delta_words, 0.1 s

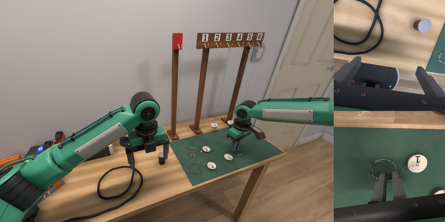R 328 496 519, 0 100 1, -85 1 -52, 12. L -62 394 352, 0 100 0, 94 0 35, 110. Camera 526, 0 49 87, 100 0 0

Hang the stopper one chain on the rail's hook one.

R right 2 down 3 near 4 ccw 1 L right 0 tipaway 0
